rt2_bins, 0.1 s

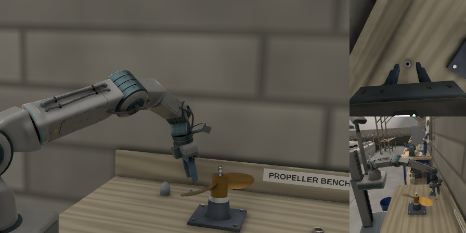R 700 -377 884, 11 -23 -97, -89 -46 1, 42. Camera -788 -529 1337, 98 14 -17, 15 -99 3

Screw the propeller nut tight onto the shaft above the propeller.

0 128 128 127 128 128 128 159
